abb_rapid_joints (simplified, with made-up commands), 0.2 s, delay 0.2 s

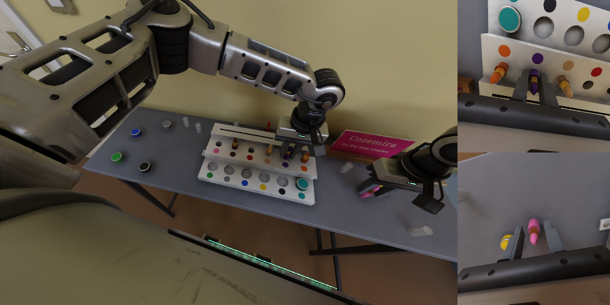R joints 96 68 -116 114 84 -71 43, 378 -305 34, 0 0 -100, -8 100 0, 35. L joints 94 0 -107 83 -83 74 -95, 411 -66 65, 0 0 -100, -7 100 0, 18. Torso joints 421. Base. Head 18 55. Camera 109 22 443, 54 18 -82, 31 -95 0
T_ROB_R: MoveAbsJ [96.2,67.8,-116.0,114.4,83.7,-70.5,42.6], v10, fine, tool0;
T_ROB_R: g_MoveTo 35.4;
T_ROB_L: MoveAbsJ [94.4,0.3,-107.0,82.8,-83.2,73.6,-95.0], v10, fine, tool0;
T_ROB_L: g_MoveTo 18.4;
Set_torso [421.4];
Set_base [0.0,0.0,0.0];
Set_head [17.9,55.1];

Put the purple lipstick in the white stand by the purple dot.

T_ROB_R: MoveAbsJ [95.5,67.6,-116.2,114.3,83.1,-69.8,42.9], v20, fine, tool0;
T_ROB_L: MoveAbsJ [93.9,0.1,-107.7,82.8,-84.1,73.0,-94.5], v20, fine, tool0;
T_ROB_L: g_MoveTo 13.6;
Set_base [0.0,0.1,0.0];
Set_head [17.8,54.9];
